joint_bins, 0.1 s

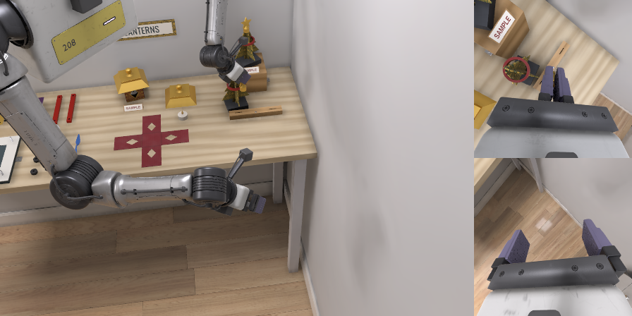R joints 22 1 -26 84 41 -85 110, 504 16 297, 3 58 -81, 99 12 12, 94. L joints -28 72 -49 109 -12 -70 -28, 118 536 184, 23 60 -77, 94 -35 1, 6. Torso joints 689. Base. Camera 1012 -600 1263, -45 54 -72, 79 61 -4

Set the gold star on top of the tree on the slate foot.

128 128 128 128 128 128 128 255 118 137 124 128 110 134 139 0 128 128 128 128
